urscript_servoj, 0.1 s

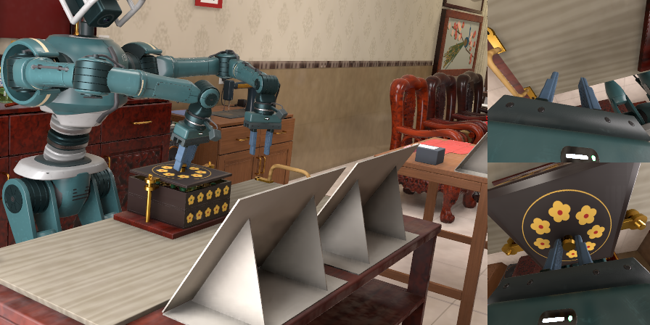R joints 96 13 -99 83 -68 88 -111, 421 -5 1003, -28 1 -96, -1 -100 0, 25. L joints 107 69 -110 104 95 -84 2, 434 364 1002, -1 -1 -100, -51 -86 1, 40. Torso joints 434. Base. Camera 1483 -1350 1406, -53 82 -22, 83 56 9
servoj([1.6751, 0.2228, -1.7328, 1.4497, -1.1859, 1.5439, -1.9452]) # right
rq_move(197) # right
servoj([1.8603, 1.2067, -1.9247, 1.8102, 1.6585, -1.4696, 0.0425]) # left
rq_move(163) # left
set_torso([0.434])
set_base([0.000, 0.000, 0.0000])

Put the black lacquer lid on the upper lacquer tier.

servoj([1.6564, 0.2213, -1.7429, 1.4484, -1.2017, 1.5277, -1.9481]) # right
rq_move(255) # right
set_base([0.000, 0.000, 0.0001])
